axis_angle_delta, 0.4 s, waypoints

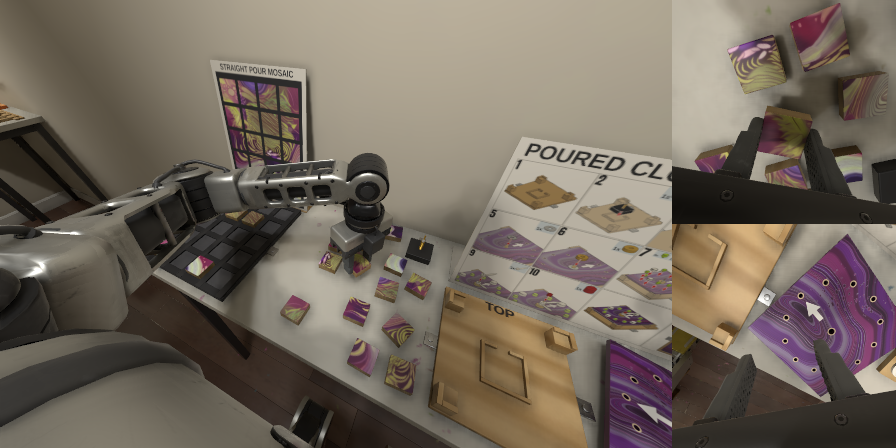R 297 -324 131, 0 0 -100, 69 -72 0, 58. L 399 115 40, 0 0 -100, 87 -49 0, 41. Base. Head 25 44. Camera 115 35 434, 65 30 -69, 42 -91 0

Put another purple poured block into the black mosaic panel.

right position: 0.0 0.0 0.0; rotation: -0.17 0.92 0.34 0.1
left position: 0.6 9.3 2.5; rotation: -0.03 0.03 -1.00 11.7; gripper: 3.1
base: 0.0 0.0 0.0
head: -0.1 0.0
